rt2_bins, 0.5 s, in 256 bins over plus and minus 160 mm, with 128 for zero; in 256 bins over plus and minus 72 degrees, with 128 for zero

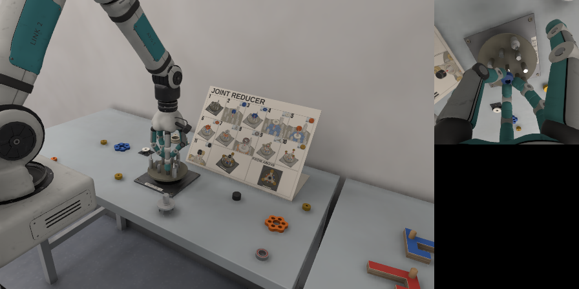R 521 -13 102, 0 0 -100, -32 95 0, 15, tips 0 -14 145, 89 -29 145, 10 14 146, -9 13 145, -89 -29 145. Base. Camera -175 -571 565, 79 43 -43, 50 -86 5

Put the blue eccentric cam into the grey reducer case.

0 128 128 120 128 128 128 254 128 128 128 128 128 128 128 128 128 128 128 128 128 128 128 128 128 128
